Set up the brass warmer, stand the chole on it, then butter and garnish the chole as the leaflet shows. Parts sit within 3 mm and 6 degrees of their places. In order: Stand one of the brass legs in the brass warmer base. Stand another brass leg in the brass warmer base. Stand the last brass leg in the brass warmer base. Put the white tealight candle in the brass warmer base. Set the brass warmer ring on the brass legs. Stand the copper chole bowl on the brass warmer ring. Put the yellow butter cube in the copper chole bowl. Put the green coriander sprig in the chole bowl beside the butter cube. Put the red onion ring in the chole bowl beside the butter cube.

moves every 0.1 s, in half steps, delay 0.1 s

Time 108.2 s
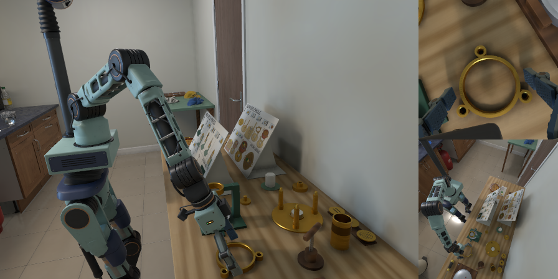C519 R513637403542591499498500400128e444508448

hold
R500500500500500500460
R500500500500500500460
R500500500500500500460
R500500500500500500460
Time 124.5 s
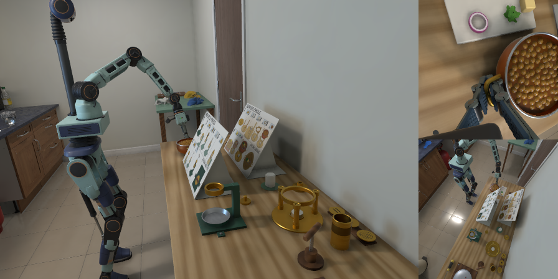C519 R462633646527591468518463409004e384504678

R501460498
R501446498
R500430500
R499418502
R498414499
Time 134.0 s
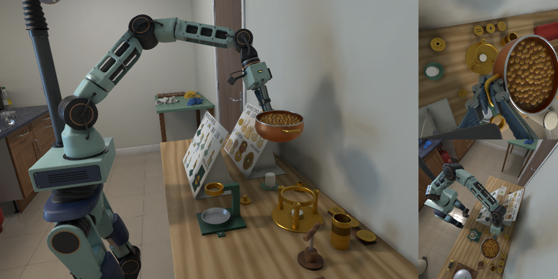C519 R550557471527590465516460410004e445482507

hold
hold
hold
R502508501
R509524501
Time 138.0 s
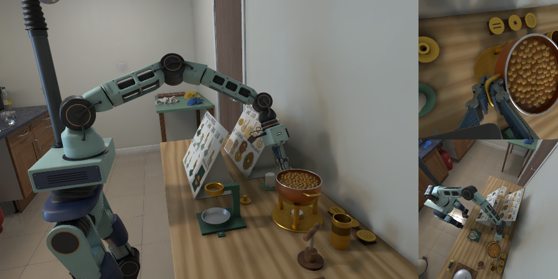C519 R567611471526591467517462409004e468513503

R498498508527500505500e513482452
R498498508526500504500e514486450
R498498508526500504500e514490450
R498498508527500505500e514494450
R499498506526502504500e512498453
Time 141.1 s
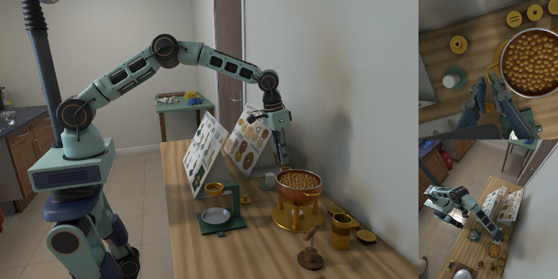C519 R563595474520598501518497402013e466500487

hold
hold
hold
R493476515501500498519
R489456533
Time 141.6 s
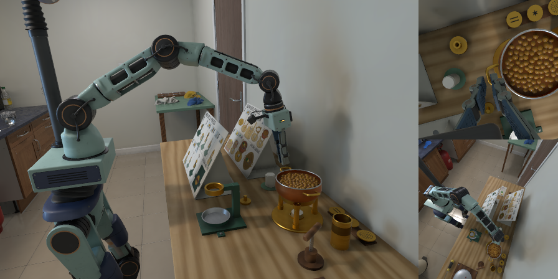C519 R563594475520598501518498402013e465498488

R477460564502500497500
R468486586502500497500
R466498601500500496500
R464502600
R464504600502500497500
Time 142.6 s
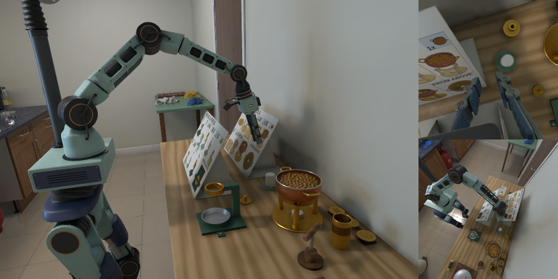C519 R545590528528596503517498402032e446487514

R466504601502500497500
R463504602502500497500
R463504602502500497500
R464502600500500496500
R463500602500500496500
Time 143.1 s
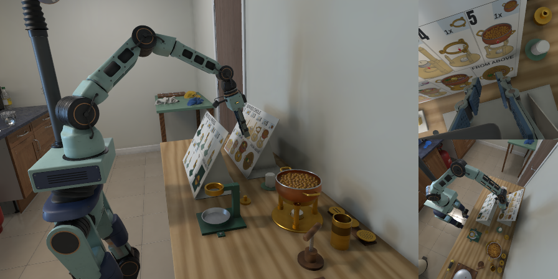C519 R535591556532595504517498401032e437490526

R462498601502500497500e463518545
R461496598502500497500e463520545
R459494597502500497500e463522541
R458492599500500496500e465524537
R456486598501500494500e467522534
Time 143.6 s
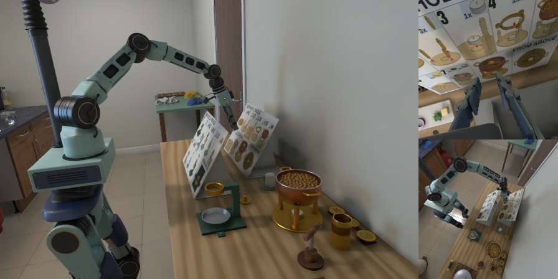C519 R525589581535594505516499401032e427496538

R456482595e468524532
R453476591502500497500
R450468589502500497500
R447462582503500495500
R443470578
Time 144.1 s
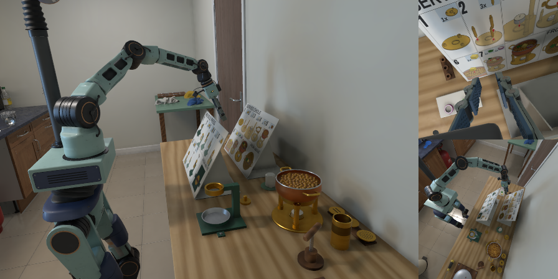C519 R510581608539592506516500401032e419501545

R440492571500500496500
R452538555500500496500
R467578538502500497500
R481598523502500497500
R488598516503500495500
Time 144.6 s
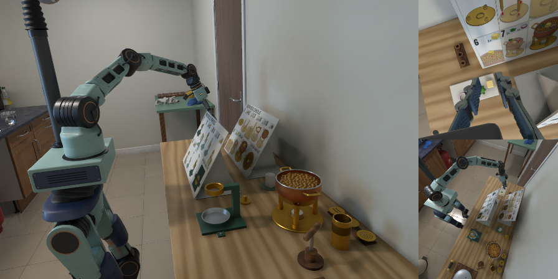C519 R501594619542591506516500401032e413510552

R492590509
R495578504502500497500
R499570502
R499558502
R500548500501500498500
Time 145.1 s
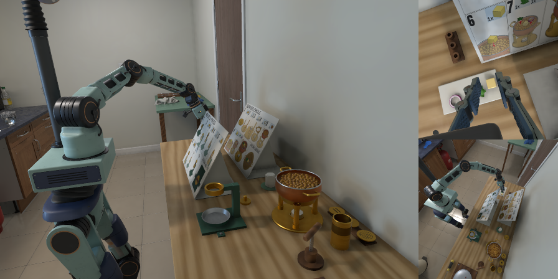C519 R500615621544589507515500401032e412521556

R500538500
R499520502
hold
hold
hold
R500518500500498500500
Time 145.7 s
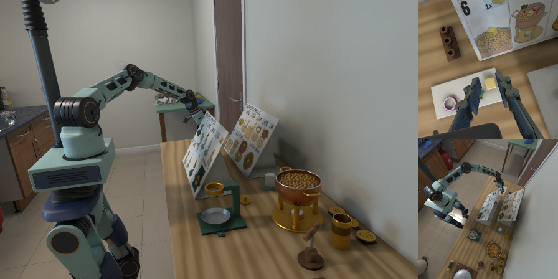C519 R500620621545589508516501401032e412524557

R502536501e503528507
R502540501e502534508
R501532503
R500524500500498500500
R501520498
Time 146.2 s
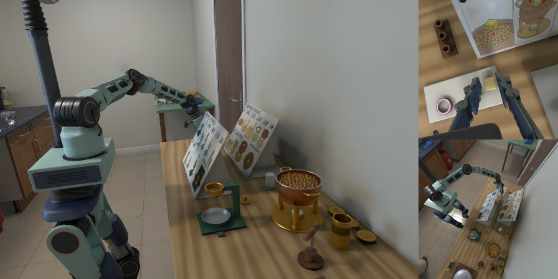C519 R500629621545589508516500401032e413531558

R500512500
hold
R500500500
hold
R500500500500500500488
hold
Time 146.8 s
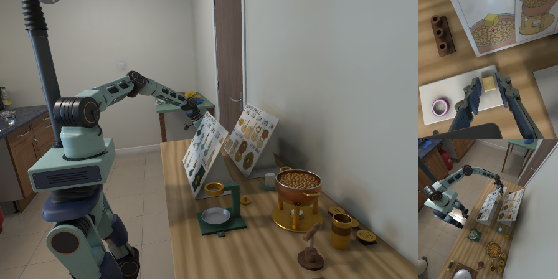C519 R500631621545589508517500401029e413531558

hold
hold
hold
R500500500500500500496
R501494498
R501470498
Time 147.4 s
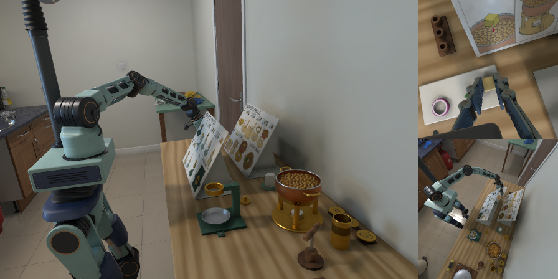C519 R500630621545589508517500401022e413531558

R500438500
R501410498500504500500
R502398492499506502500
R505392489500512504500
R508392484501518506500
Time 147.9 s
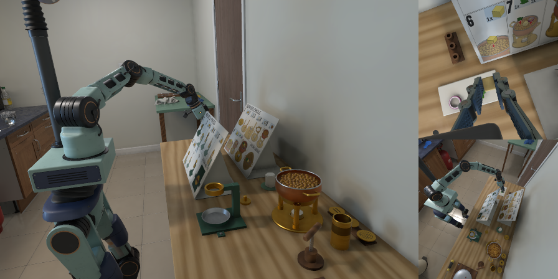C519 R501604619544590506511501401022e411517555

R511392478501520506500
R513396475500520507500
R518398467499520506500
R523402458500520504500
R526408450501520506500
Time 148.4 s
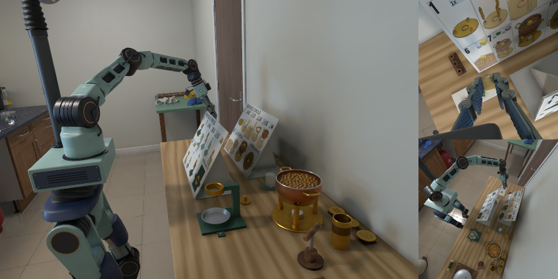C519 R504578612540592500494502400022e415505549

R532416440501522506500
R538426430500522504500
R541440422500520504500e519474477
R542452416500520504500
R547464409498520503500
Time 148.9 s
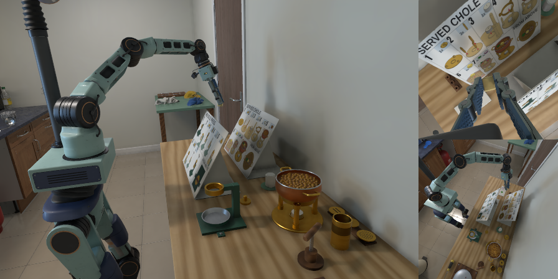C519 R514559592535593493474503403022e421496541

R549478405499520502500
R551488402499522502500
R550496404498522503500
R551502402498520503500
R549506401499520502500
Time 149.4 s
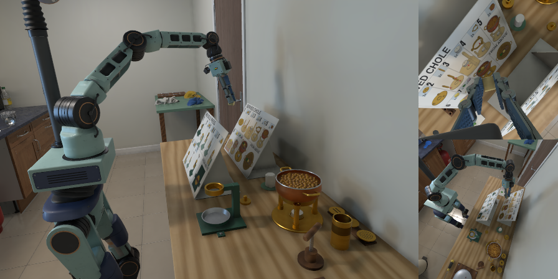C519 R529556562530594486454501411022e428491534

R547504400498520499500
R547504400497522501500e530504481
R549504401497522501500e538510481
R548506403497520501500e538508476
R546504399498520499500e540508473
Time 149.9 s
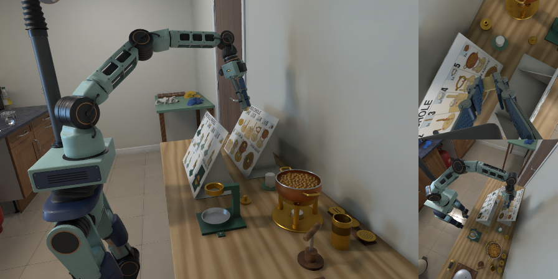C519 R542557535525594478437499422022e438492528

R544504398498520499500e539508470
R542504401498520499500e542512470
R541504399498520499500e545514469
R540504396497520498500
R539504395497520498500
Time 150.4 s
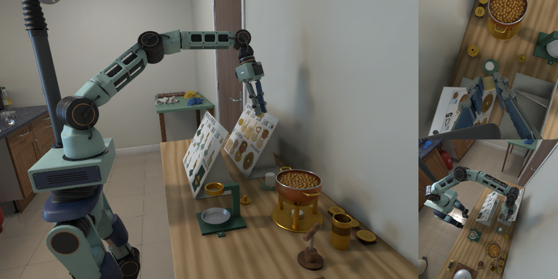C519 R552558509522594473425498434022e449495519

R537504398497520498500
R535504397497520498500
R533504396497520498500
R532510395497520498500
R532516395495520497500
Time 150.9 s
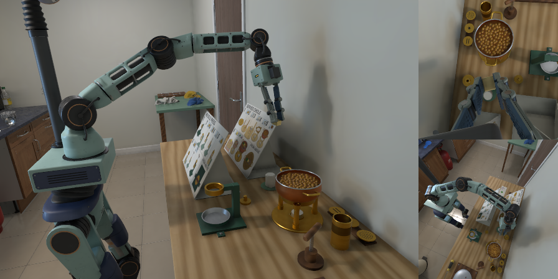C519 R561560480517593466413498450022e461502505

R531528399495520497500
R530540406495520497500
R525556417496520495500
R521570428496518495500
R516572451496516495500
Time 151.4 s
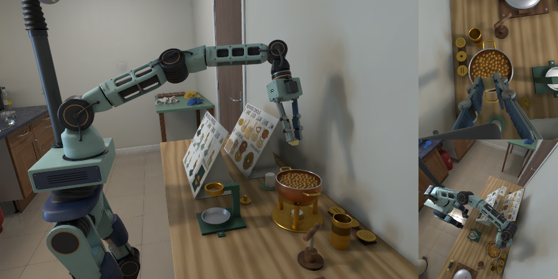C519 R568573456512591460405498468022e472514492

R511572467495516497500
R506568478495512497500
R505560489498510496500
R500548496498508496500
R501538498498506499500
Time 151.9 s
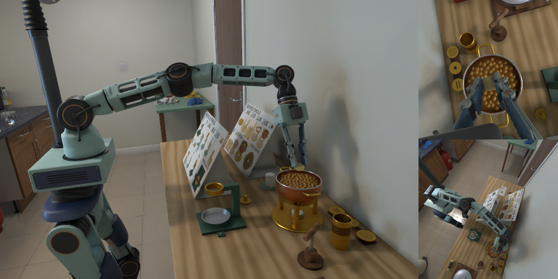C519 R569590450510589456402500479022e475524490

R500522500500504500500
hold
hold
hold
R498514499500502500500
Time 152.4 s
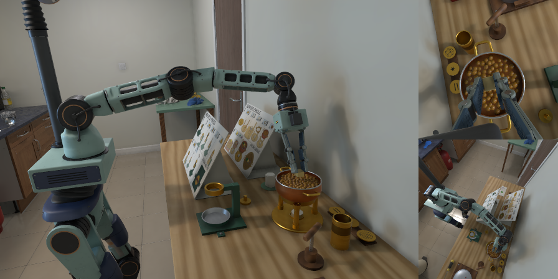C519 R569593450509589455402500481022e475526490

R496524500500504500500
R497526501500504500500
R500520500
R500512500
hold
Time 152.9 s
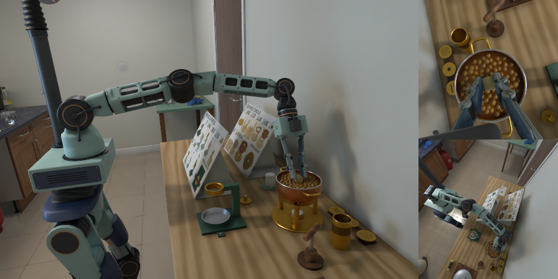C519 R569599450508589455401500483022e476529490

hold
hold
R500500500500500500512
hold
hold
hold
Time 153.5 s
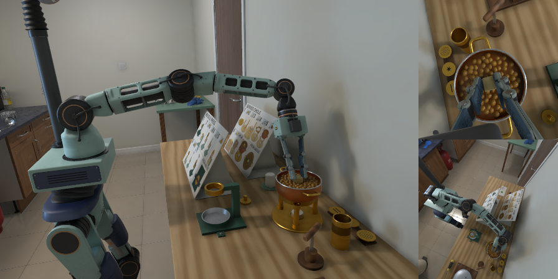C519 R569599450508589455401500483035e476529490

R500494500
R500470504500496500500
R496446514502492501500e493468515
R483448546506484506500e481458538
R471466578507476511500
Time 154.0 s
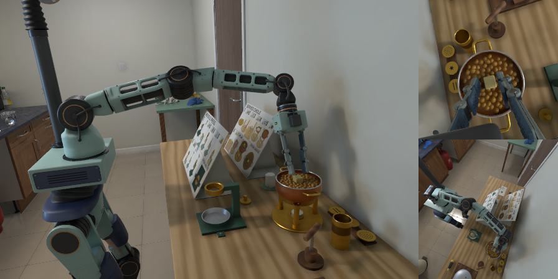C519 R567590454509590458403499476035e473522494

R464486600507470511500
R464498605507468511500
R463504602508470510500
R464506605508470510500
R464504605506470509500
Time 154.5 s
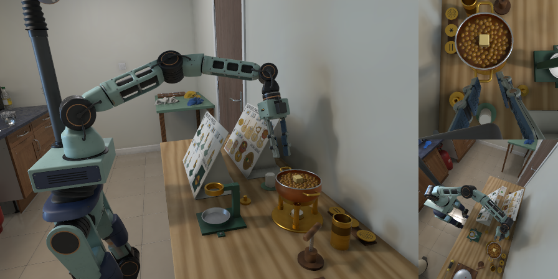C519 R558589483512594468414493449035e463510511

R464504605506470509500
R463504602507470507500
R464504605507468507500e464480536
R462504604507468507500
R462504604507468507500
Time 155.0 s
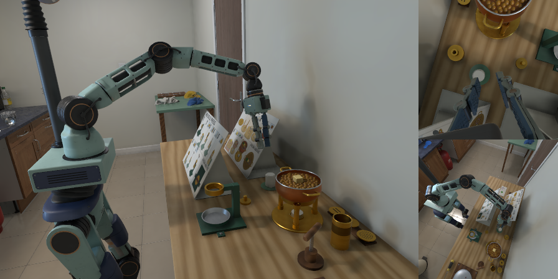C519 R548590511514596477434492425035e452503521

R462502604509468505500
R462498604508468502500
R461498603507468504500
R460496604505466503500
R461496603506466501500e469492523
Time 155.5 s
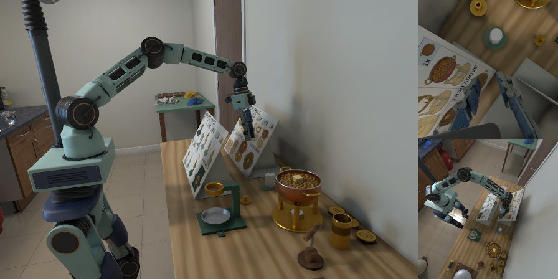C519 R539590537516598487457495410035e444499527

R459494601507468500500
R458492599507468500500
R457490600507468500500
R456488598506468499500
R455486599506468499500
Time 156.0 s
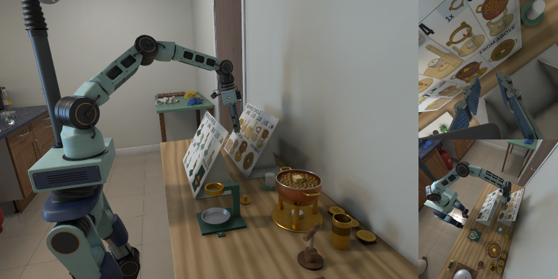C519 R527587568519598499490501400035e436496533

R453484600506468499500
R453482596507468497500
R453478596506466494500e472498518
R450476596506466494500e471502520
R449484595505468496500
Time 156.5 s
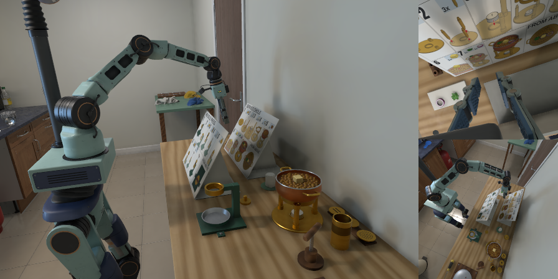C519 R514582595521597510522505403035e429496537

R449494595506468494500
R449510595504468493500
R452530590505468491500
R458556580505468491500
R465574568505468491500
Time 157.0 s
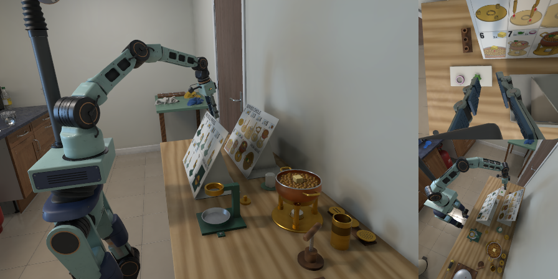C519 R502585618523595519548506412035e424502544

R474586550505470491500
R484592534506472490500
R489590522505472489500
R492584514504476490500
R496572507502480492500
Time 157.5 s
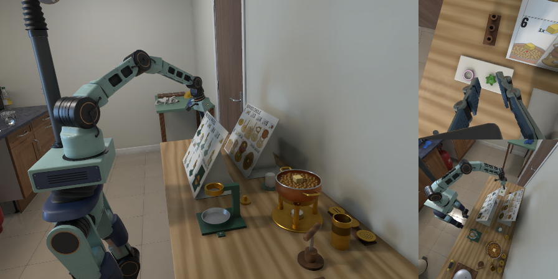C519 R496611629525592529572503430035e425511548

R499562502502482492500
R500550500503486495500
R500538500502490497500
R500522500501494498500
hold
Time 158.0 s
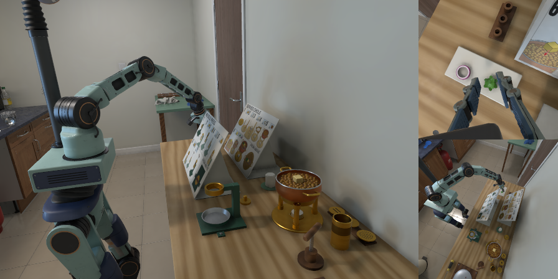C519 R496623630525591534580500439035e428516548

hold
hold
R500516500500500500513
R498532499
R498536499499500497500e494522510
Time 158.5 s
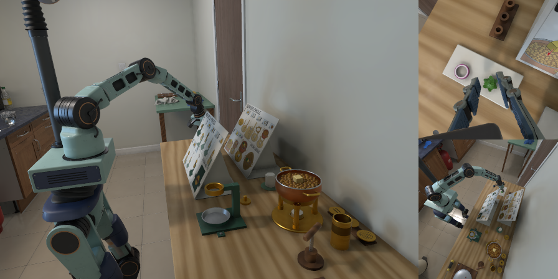C519 R495627629525591534580500440041e429518548

R500528500e495518509
R498524499500500500500e500516504
R501518498
R500510500
hold
